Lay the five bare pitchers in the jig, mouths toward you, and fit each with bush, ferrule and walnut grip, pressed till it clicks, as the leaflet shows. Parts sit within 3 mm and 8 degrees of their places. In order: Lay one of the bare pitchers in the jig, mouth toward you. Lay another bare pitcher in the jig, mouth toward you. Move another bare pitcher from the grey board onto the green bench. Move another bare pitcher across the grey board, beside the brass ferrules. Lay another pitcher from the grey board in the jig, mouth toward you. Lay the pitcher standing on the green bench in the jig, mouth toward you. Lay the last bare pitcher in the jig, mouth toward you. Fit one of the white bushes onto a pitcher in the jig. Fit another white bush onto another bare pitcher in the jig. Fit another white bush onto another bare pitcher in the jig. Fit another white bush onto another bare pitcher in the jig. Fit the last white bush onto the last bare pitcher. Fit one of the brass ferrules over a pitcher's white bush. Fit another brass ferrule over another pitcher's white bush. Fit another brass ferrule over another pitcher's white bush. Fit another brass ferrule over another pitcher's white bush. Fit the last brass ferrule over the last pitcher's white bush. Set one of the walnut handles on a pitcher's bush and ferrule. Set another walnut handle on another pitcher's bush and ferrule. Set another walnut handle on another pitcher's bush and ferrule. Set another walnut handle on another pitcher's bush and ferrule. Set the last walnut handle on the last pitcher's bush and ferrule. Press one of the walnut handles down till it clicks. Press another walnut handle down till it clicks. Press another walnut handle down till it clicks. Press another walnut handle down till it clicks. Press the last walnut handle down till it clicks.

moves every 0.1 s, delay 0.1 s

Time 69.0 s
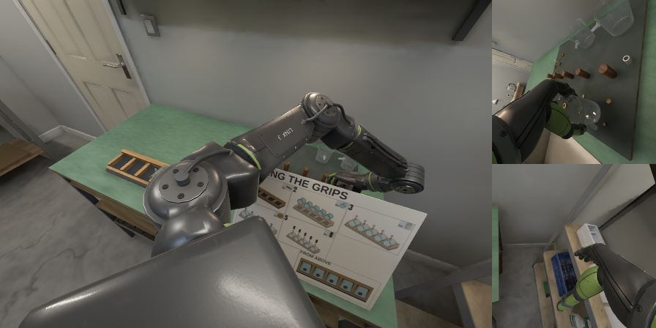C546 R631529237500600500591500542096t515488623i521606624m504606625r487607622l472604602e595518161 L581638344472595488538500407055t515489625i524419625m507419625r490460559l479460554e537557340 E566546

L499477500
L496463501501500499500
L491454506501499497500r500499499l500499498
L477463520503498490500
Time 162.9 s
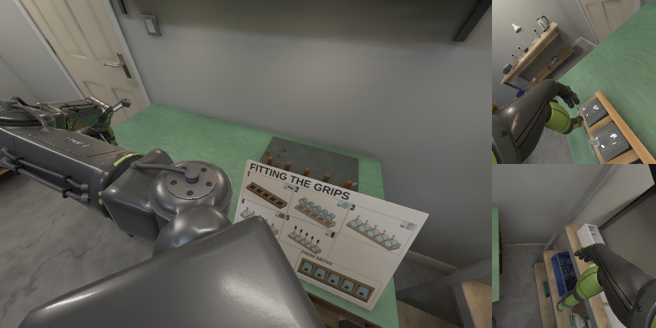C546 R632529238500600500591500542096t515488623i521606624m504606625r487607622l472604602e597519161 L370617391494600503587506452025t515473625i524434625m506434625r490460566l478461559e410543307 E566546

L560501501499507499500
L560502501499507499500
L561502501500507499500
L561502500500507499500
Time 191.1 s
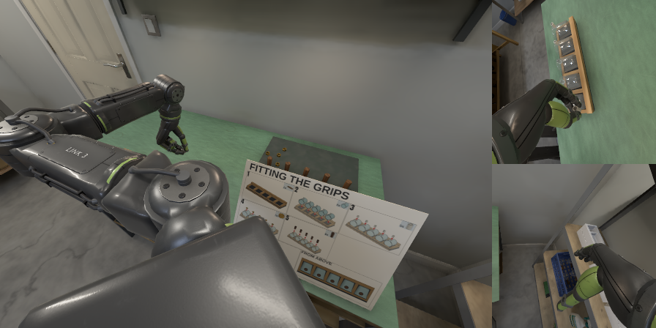C546 R631529238500600500591500542096t515488623i521606624m504606625r487607622l472604602e597518161 L436611375535593496593465510002t515462624i525443626m506446625r490457556l478458551e410549311 E566546

L442500499498479516500
L444501499498479516500e505482506
L449501499498481515500e507482510
L455500499499484513500e506490510
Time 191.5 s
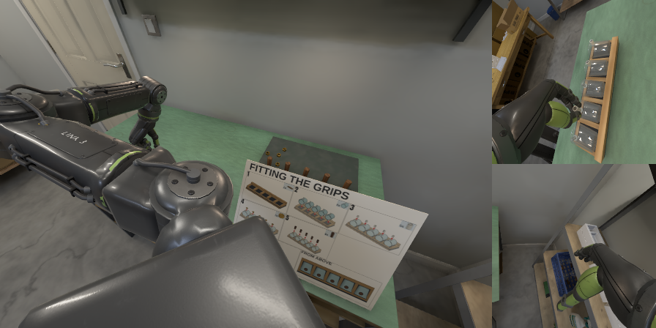C546 R631529238500600500591500542096t515488623i521606624m504606625r487607622l472604602e597518161 L410612375513599500591488540002t515462624i525443626m506446625r490457556l478458551e412541313 E566546

L464500499499486511500
L472501499499489509500
L483504499500494505500
L493507499500497502500
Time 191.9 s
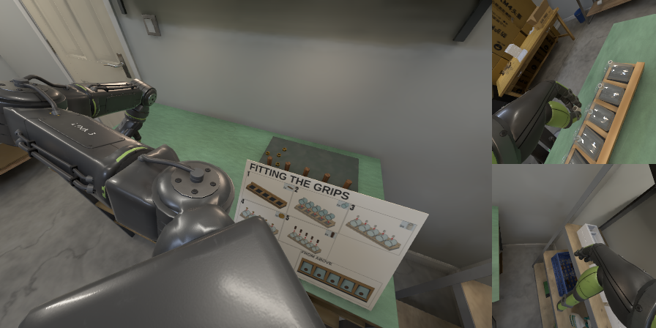C546 R631529238500600500591500542096t515488623i521606624m504606625r487607622l472604602e597518161 L397613374501600500584499554002t515462624i525443626m506446625r490457556l478458551e413540316 E566546

L499506499t502491497
L500503499500500501500
hold
hold
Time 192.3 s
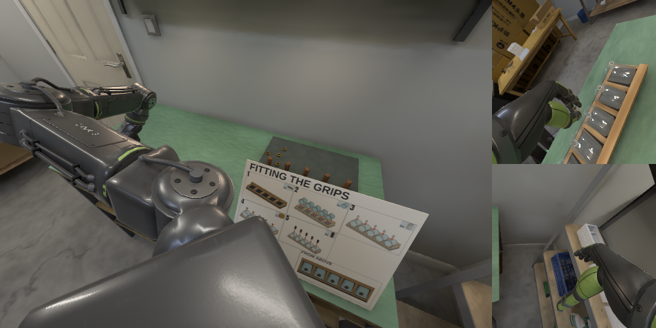C546 R631529238500600500591500542096t515488623i521606624m504606625r487607622l472604602e597519161 L396615374500600500584500555002t514462624i525443626m506446625r490457556l478458551e414541317 E566546

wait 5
L502499499
hold
hold
hold
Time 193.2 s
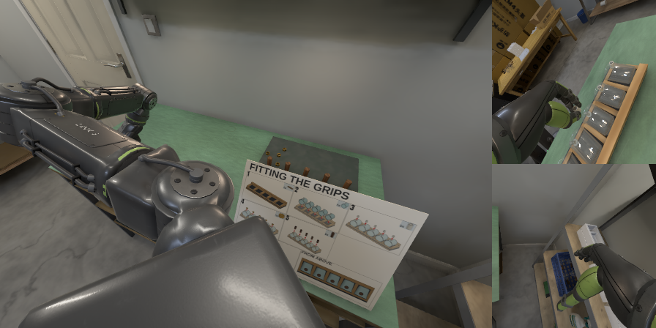C546 R631529238500600500591500542096t515488623i521606624m504606625r487607622l472604602e597518161 L396616374500600500584500555002t514462624i525443626m506446625r490457556l478458551e414541317 E566546

L502503500499500502500
L504508500498500504500
L504510500498500504500
L503510500499500503500
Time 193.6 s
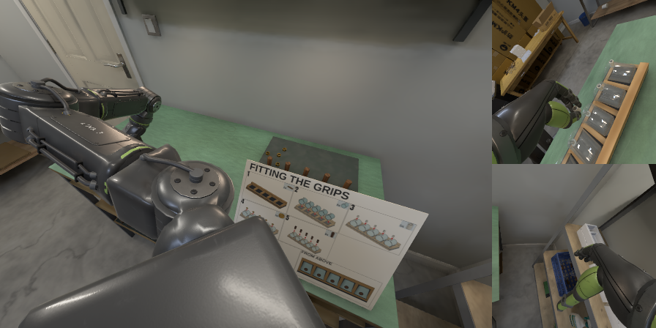C546 R631529238500600500591500542096t515488623i521606624m504606625r487607622l472604602e597518161 L397619374496600498583505555002t514462624i525443626m506446625r490457556l478458551e415542320 E566546

L501509499499500502500
L501507499
L501504499
hold
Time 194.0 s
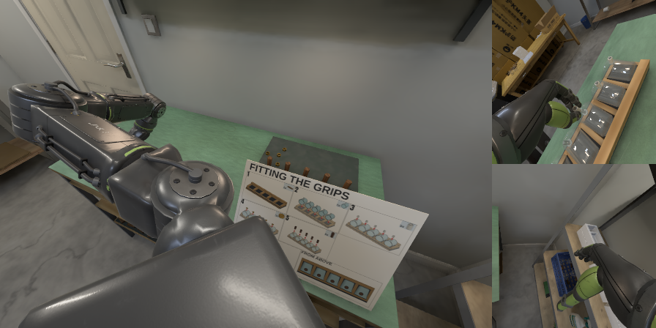C546 R631529238500600500591500542096t515488623i521606624m504606625r487607622l472604602e597518161 L397622374494600497583507555002t514462624i525443626m506446625r490457556l478458551e416544321 E566546

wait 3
L500499499
L499501500
L499503500
L499503499
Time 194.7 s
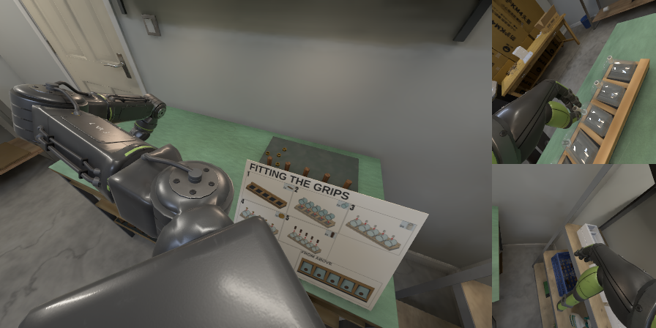C546 R631529238500600500591500542096t515488623i521606624m504606625r487607622l472604602e597519161 L397623375494600497583507555002t514462624i525443626m506446625r490457556l478458551e416544322 E566546

L500501497
L500501497
L500501498
L500502499t502492498i498509497
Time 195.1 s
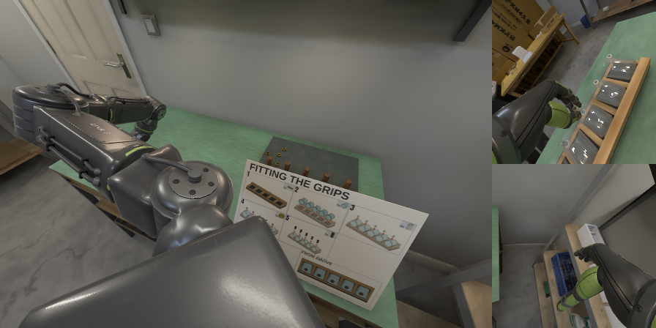C546 R631529238500600500591500542096t515488623i521606624m504606625r487607622l472604602e597519161 L397625374494600497583507555002t514462624i525443626m506446625r490457556l478458551e416545322 E566546

L501502499
L501503499
L501503500
L501503500
